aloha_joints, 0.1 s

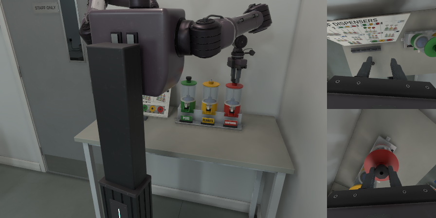R joints 102 27 -115 60 -79 18 166, 618 -251 1138, 0 -1 -100, -69 -72 0, 31. L joints 129 31 -130 81 -78 35 132, 560 249 1260, 0 0 -100, 0 -100 0, 45. Torso joints 912. Base. Camera -650 -433 1491, 82 41 -39, 44 -90 -2
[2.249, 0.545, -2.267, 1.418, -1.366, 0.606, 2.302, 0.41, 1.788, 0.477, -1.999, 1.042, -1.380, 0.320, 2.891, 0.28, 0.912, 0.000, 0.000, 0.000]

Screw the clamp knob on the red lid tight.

[2.250, 0.545, -2.266, 1.419, -1.367, 0.605, 2.303, 0.41, 1.783, 0.479, -1.991, 1.038, -1.385, 0.314, 2.924, 0.00, 0.912, 0.000, 0.000, 0.000]
